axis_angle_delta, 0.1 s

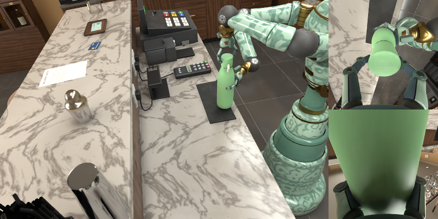R 473 21 150, 89 43 -12, -44 90 -1, 52, tips 0 -35 94, 0 28 96. L 459 16 268, -1 0 -100, -98 -18 1, 38, tips 0 26 96, 0 -23 96. Camera 720 793 768, 2 -74 -67, -98 11 -15

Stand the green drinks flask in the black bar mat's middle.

right position: 0.0 0.0 0.0; rotation: 0.18 0.27 0.95 1.0; gripper: 3.7; thumb: 0.0 3.8 -1.0; index: 0.0 -4.5 -2.4
left position: 0.0 0.0 0.0; rotation: 0.02 -0.02 -1.00 0.8; gripper: 2.3; thumb: 0.0 -2.3 -0.7; index: 0.0 3.4 -1.6
